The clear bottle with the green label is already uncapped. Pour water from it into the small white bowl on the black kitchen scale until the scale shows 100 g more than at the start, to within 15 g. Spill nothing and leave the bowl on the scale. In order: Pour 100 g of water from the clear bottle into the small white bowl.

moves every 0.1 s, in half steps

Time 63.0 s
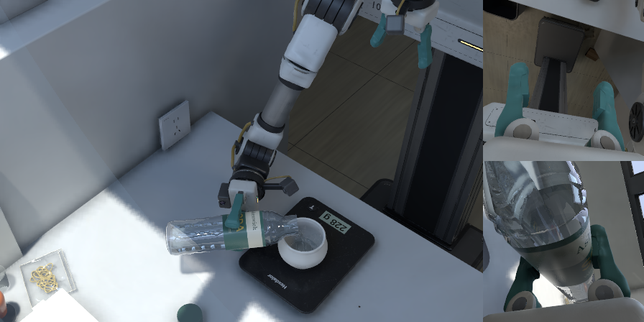C546 R494715411480502402492400499053e538646482 L562652453500600500426500567072e627563477

R502494501
R502494501
hold
hold
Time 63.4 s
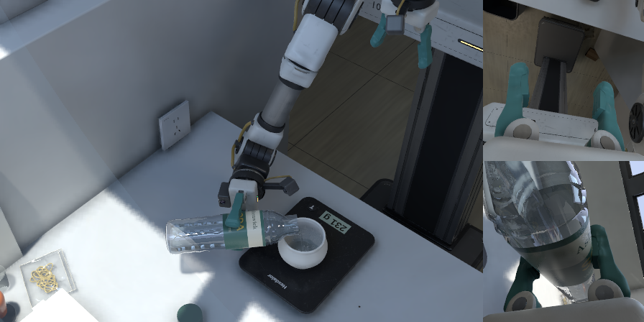C546 R494715411480502402494400500053e538645482 L562652453500600500426500567072e627563477

hold
hold
hold
hold
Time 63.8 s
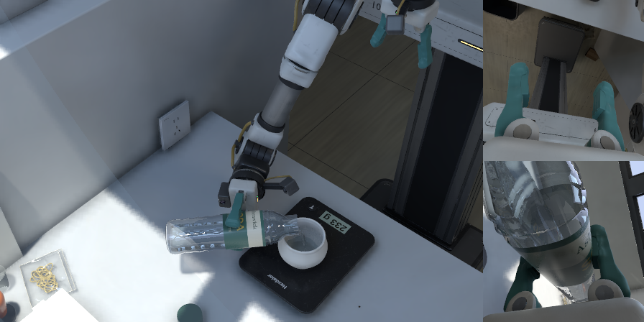C546 R494715410480502402494400500053e538645482 L562652453500600500426500567072e627563477

R502496501501500503500
hold
R502494501499500504500
hold
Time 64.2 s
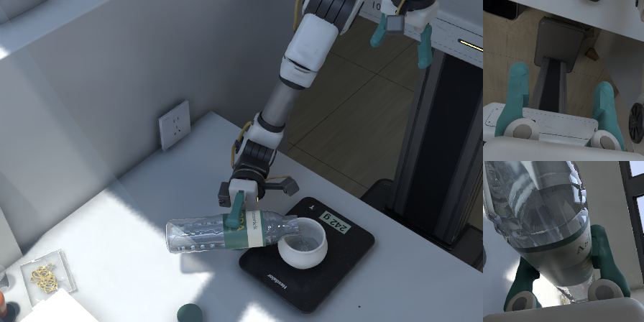C546 R494715410480502402495400499053e538645481 L562652453500600500426500567072e627563477

R501494503
R501494503501500503500
hold
R502496501499500502500
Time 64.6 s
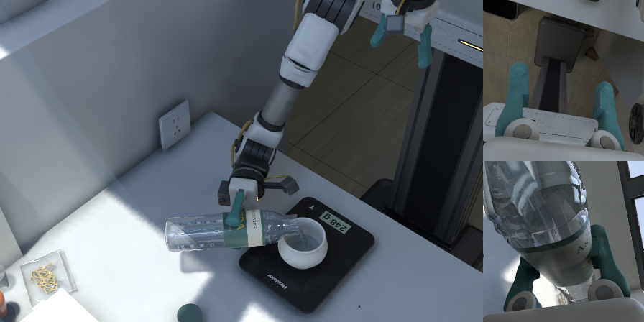C546 R494714411480501402497400499053e539645481 L562652453500600500426500567072e627563477

hold
hold
hold
hold
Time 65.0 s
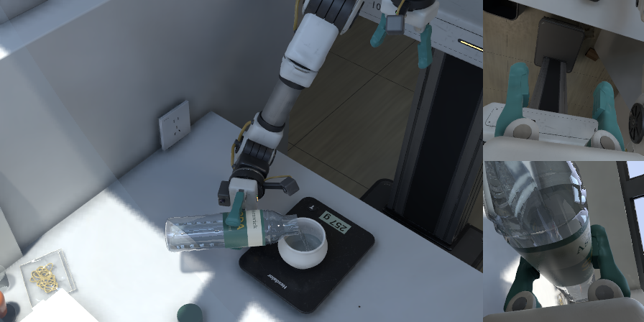C546 R494714411480501402497400500053e538645481 L562652453500600500426500567072e627563477

hold
hold
R502496501
R502494501501500503500
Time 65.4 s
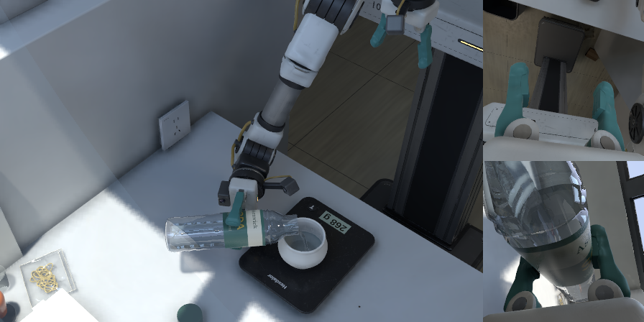C546 R494714411480501402497400500053e538645481 L562652453500600500426500567072e627563477

R502494501499500504500
R502494501
hold
hold
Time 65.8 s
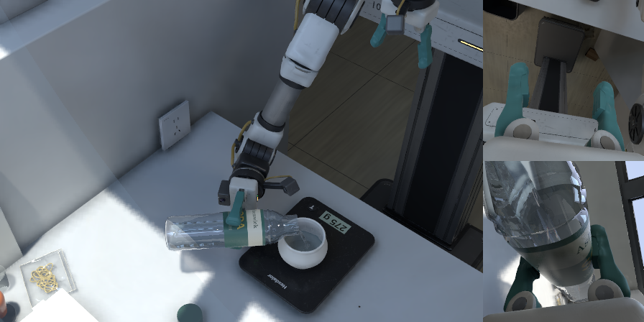C546 R494714410480500402498400500053e539645481 L562652453500600500426500567072e627563477

hold
hold
hold
hold
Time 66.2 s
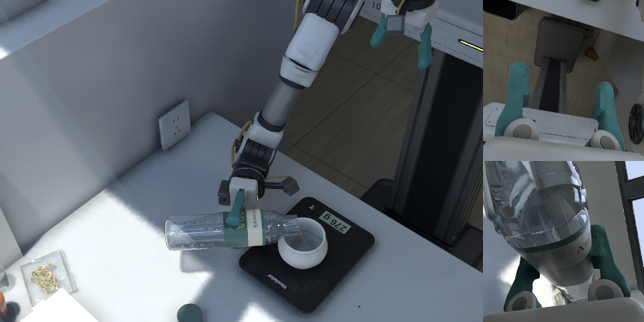C546 R494714410480500402498400500053e539645481 L562652453500600500426500567072e627563477

hold
hold
R502498501
hold
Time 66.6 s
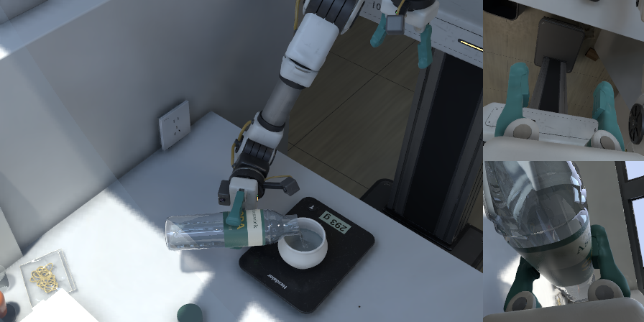C546 R494714410480500402498400500053e539645481 L562652453500600500426500567072e627563477

hold
hold
hold
hold
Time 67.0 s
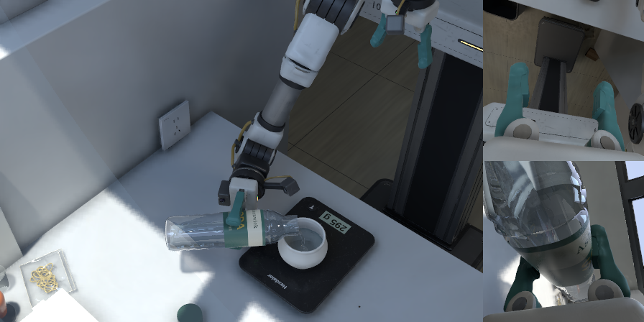C546 R494714410480500402498400500053e539645481 L562652453500600500426500567072e627563477

hold
hold
hold
hold
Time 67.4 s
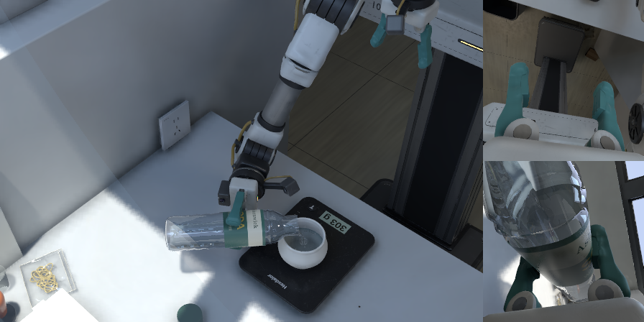C546 R494714410480500402498400500053e539645481 L562652453500600500426500567072e627563477

R502496501
hold
hold
R501508503500500488500
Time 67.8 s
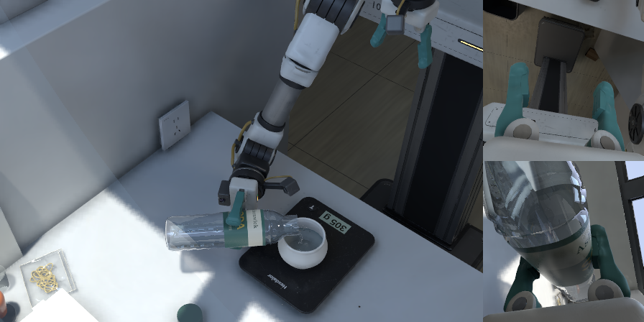C546 R494714410480500402498400500053e539645481 L562652453500600500426500567072e627563477

R501518503501500477500
R501520503502500468500
R503512502503500466500
R503504502503500478500
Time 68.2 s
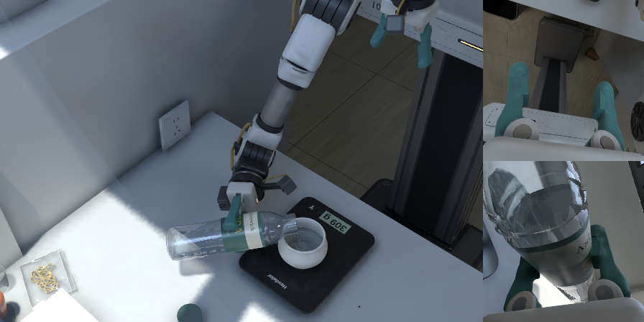C546 R494717410480504402482402499053e537646482 L562652453500600500426500567072e627563477

R502500501501500491500
hold
hold
hold
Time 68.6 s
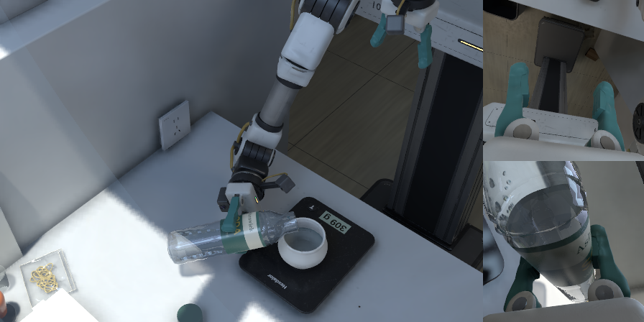C546 R494718410480507402475403498053e537645482 L562652453500600500426500567072e627563477

hold
hold
hold
R503504502500500493500
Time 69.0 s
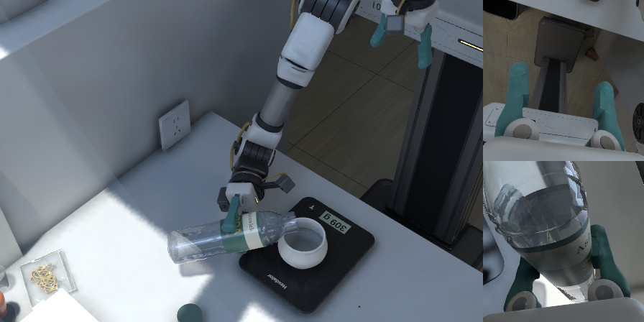C546 R494718410480507402475403498053e537645482 L562652453500600500426500567072e627563477

R506510502500500481500
R508504503502500471500
R508490503501500465500
R503476502502504463500
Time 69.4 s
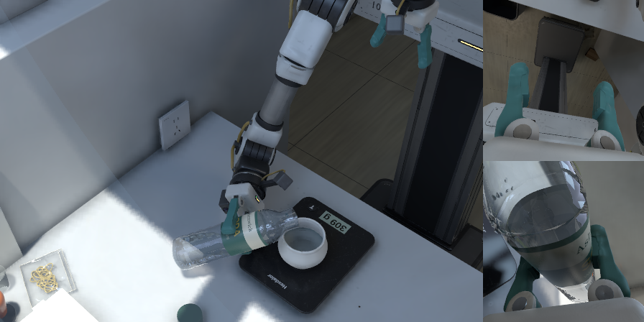C546 R495719411482511402458409498053e536644482 L562652453500600500426500567072e627563477

R497468505501506462500
R487462506501510462500
R477460509500514464500
R472458510499518466500
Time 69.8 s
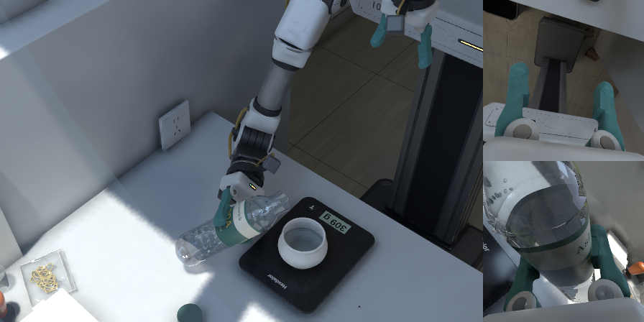C546 R493712412479517404435424501053e534634482 L562652453500600500426500567072e627563477

R468460513497520465500
R462466514496522466500
R460472514495522468500
R454478515494524470500
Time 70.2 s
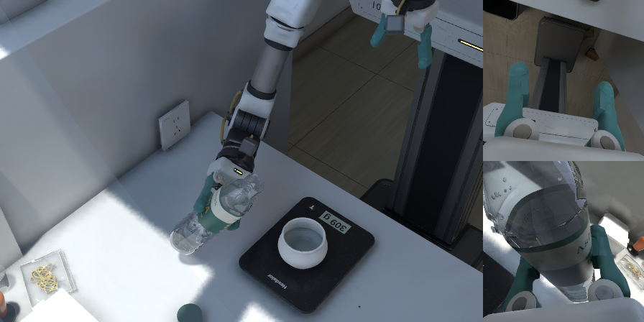C546 R487707414471520407421439511053e530625484 L562652453500600500426500567072e627563477

R453484517494524470500
R449488519492526471500
R448490521491528473500
R445492522489528474500
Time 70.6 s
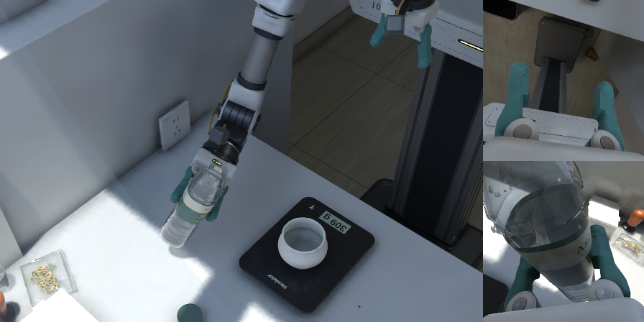C546 R475704418458523412413460531053e526623488 L562652453500600500426500567072e627563477

R443494522489530474500
R439496525488530475500
R438498526489532476500
R435498527487532480500
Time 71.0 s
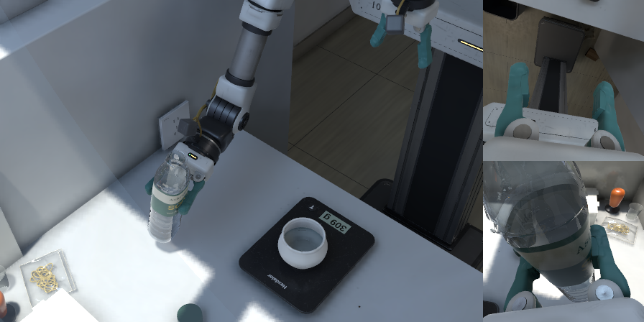C546 R463704422445525420416479551053e522624491 L562652453500600500426500567072e627563477

R432498527486532481500
R429500528485534483500
R429502528488534485500
R432504527490530489500
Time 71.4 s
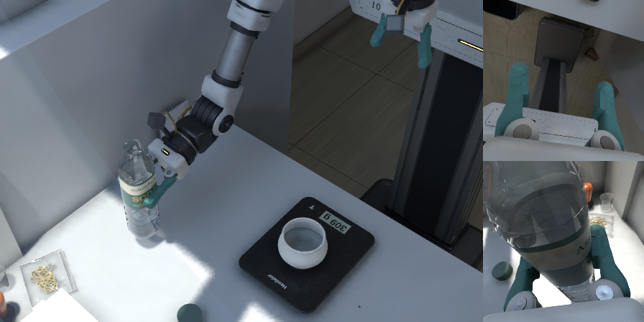C546 R449704427432525432428494570053e519628494 L562652453500600500426500567072e627563477

R439506525494526494500
R456518519497520498500
R472526513498516499500
R490530508498510499500
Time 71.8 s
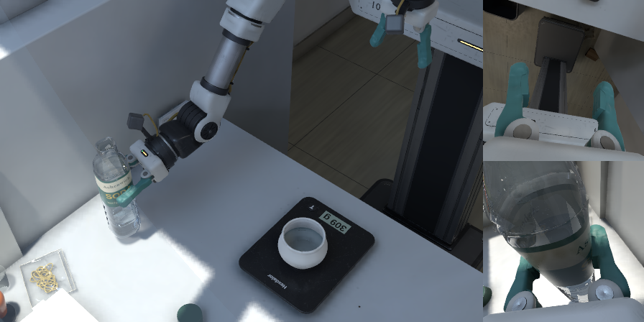C546 R439708431423526441439499579053e518636496 L562652453500600500426500567072e627563477

R498526503
R504520501
R504514501
R504508501
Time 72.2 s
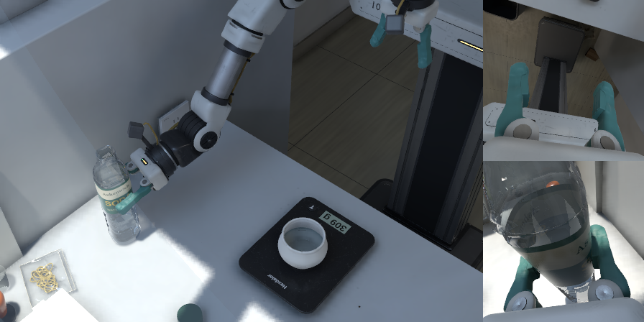C546 R438713431422526443441500581053e519642496 L562652453500600500426500567072e627563477

hold
hold
hold
hold
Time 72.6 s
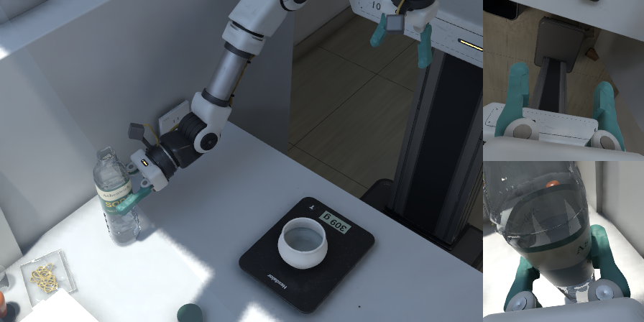C546 R438713431422525443441500581053e519643496 L562652453500600500426500567072e627563477

hold
R502498501500500500519
hold
hold
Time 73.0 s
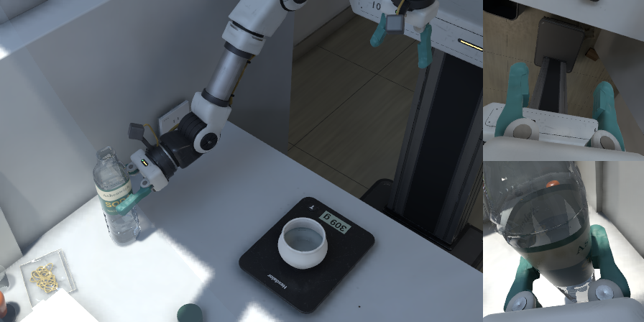C546 R438713431422526443441500581053e519643496 L562652453500600500426500567072e627563477

hold
hold
hold
R510496507
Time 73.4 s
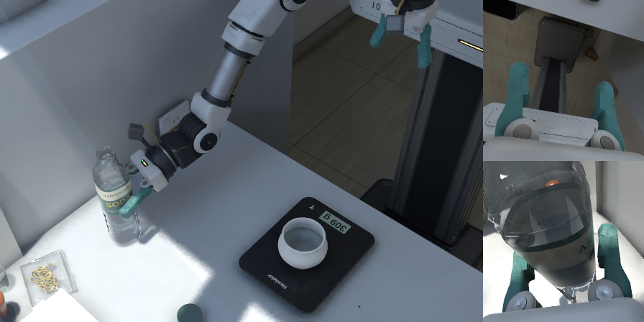C546 R438714431422526443441500581072e519643496 L562652453500600500426500567072e627563477

R522496514
R536494526
R548488533
R555482540
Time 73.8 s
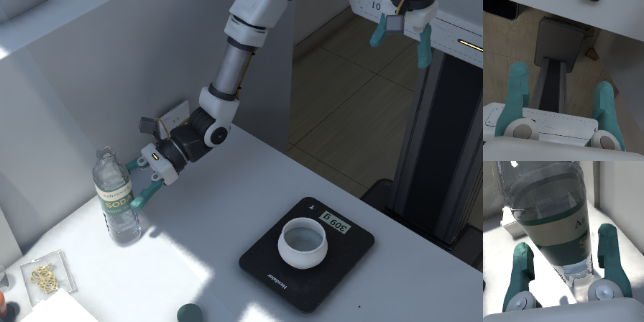C546 R444713436422526443441500581072e518635495 L562652453500600500426500567072e627563477

R560476544
R555474540
R546474532
R531480522
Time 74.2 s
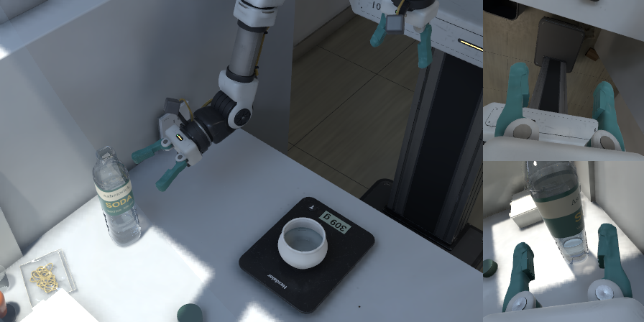C546 R455708443422526443441500581072e519623495 L562652453500600500426500567072e627563477

R517488511
hold
hold
hold
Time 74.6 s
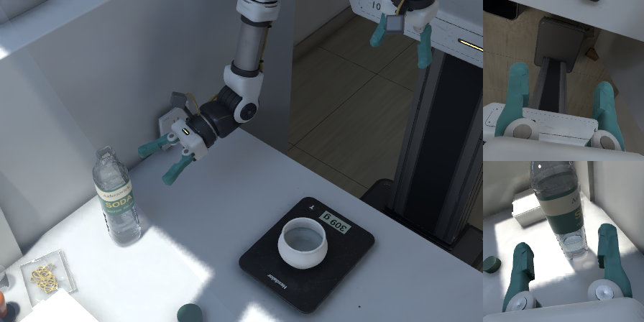C546 R456707444422526443441500581072e519621495 L562652453500600500426500567072e627563477

R502498501
hold
hold
hold
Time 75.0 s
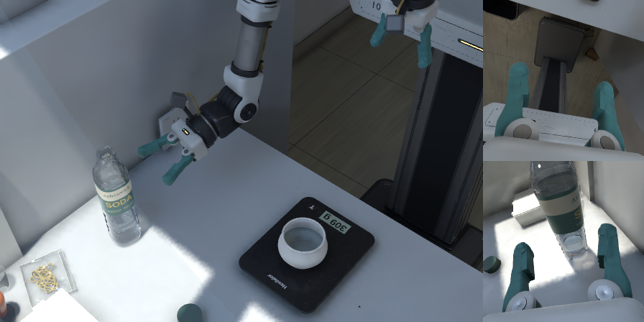C546 R456707444422526443441500581072e519621495 L562652453500600500426500567072e627563477

hold
hold
hold
hold
